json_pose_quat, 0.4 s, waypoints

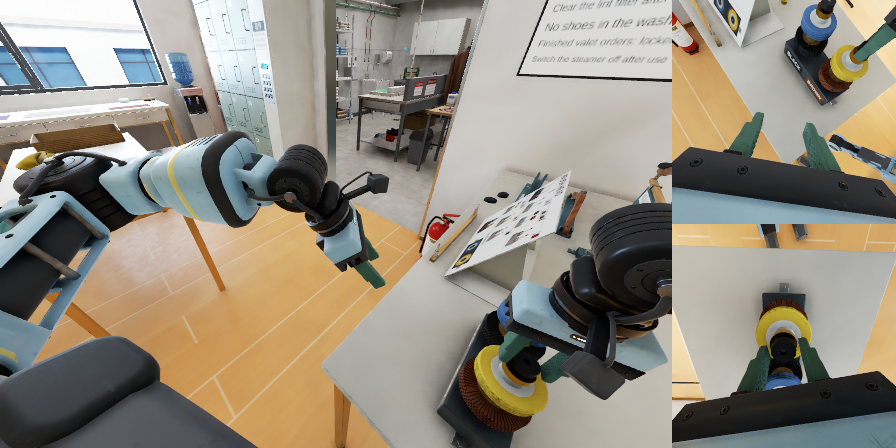R 426 -154 986, 1 0 -100, 11 99 0, 39. L 474 84 1025, 23 -52 -83, -91 -42 1, 54. Base. Camera 193 35 1326, 73 32 -60, 40 -92 0
{"right": {"position": [0.426, -0.154, 0.986], "rotation": [0.005, 0.053, 0.999, 0.001], "gripper": 0.039}, "left": {"position": [0.474, 0.084, 1.025], "rotation": [0.163, 0.805, -0.515, 0.246], "gripper": 0.054}, "base": [0.000, 0.000, 0.000]}

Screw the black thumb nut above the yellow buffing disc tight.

{"right": {"rotation": [0.006, -0.359, 0.933, 0.001]}}
